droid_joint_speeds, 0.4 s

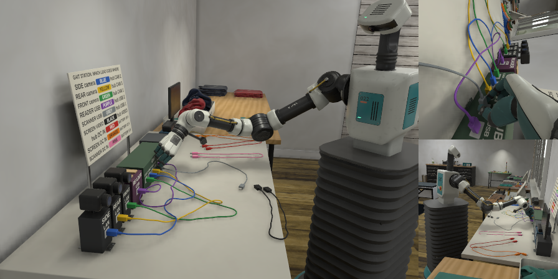R joints 37 42 69 58 -60 -80, 610 -544 854, 46 -40 -79, 65 76 -1, 1, tips 24 37 122, 16 61 126, 7 46 62, -10 43 56, -22 42 51. Torso joints 283. Base. Camera 1225 518 1325, -61 -74 -28, -78 63 2

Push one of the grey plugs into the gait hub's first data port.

[-0.01, 0.01, -0.01, 0.04, 0.01, -0.03, 1.00, 0.002, 0.001, 0.004, 0.002, -0.004, -0.002, 0.000, 0.000, 0.000, 0.000, 0.000, 0.000, 0.000, 0.000, 0.000, 0.000, 0.000, 0.000, 0.000]
